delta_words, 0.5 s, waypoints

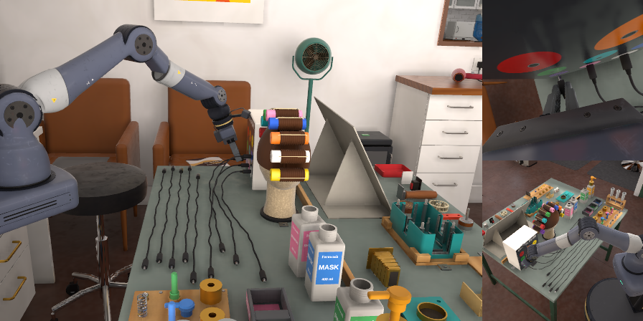R 6 485 1461, 39 92 3, 9 0 -100, 12. Base. Camera 545, 1 32 95, 100 -4 0

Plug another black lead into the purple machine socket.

R right 20 up 1 away 2 tipaway 0 close 12 B500500500
